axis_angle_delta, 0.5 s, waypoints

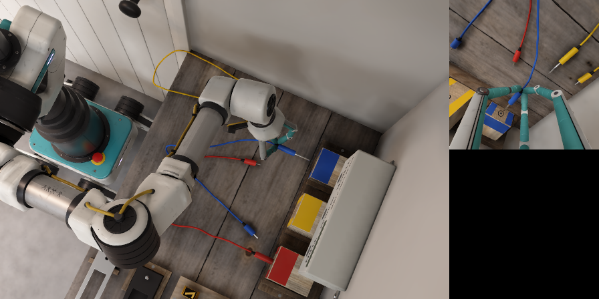R 602 119 69, 24 2 -97, -7 100 0, 2, tips 0 -13 199, 2 2 198, -6 5 198. Base. Camera 610 -214 1508, -8 18 -98, 92 40 0

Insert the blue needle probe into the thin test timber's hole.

position: 1.1 -0.1 0.1; rotation: -0.67 0.74 0.04 0.2; gripper: 0.3; thumb: 0.0 1.2 -0.4; index: -1.4 -0.9 -0.7; middle: 1.4 -0.9 -0.6
base: 0.0 0.0 0.0
